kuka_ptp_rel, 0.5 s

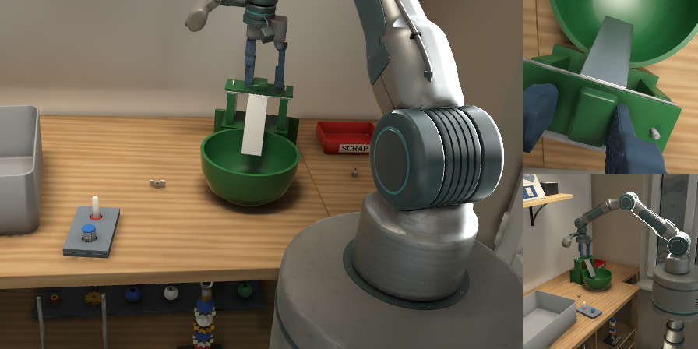R joints -27 49 73 1 58 22, 633 307 198, 0 1 -100, -8 100 1, 47. Torso joints 310. Base. Camera -701 149 741, 86 8 -50, 14 -99 9

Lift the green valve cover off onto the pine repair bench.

PTP_REL {A1 0.04, A2 0.12, A3 -0.10, A4 0.01, A5 0.08, A6 -0.02}
GRIP(24.7)
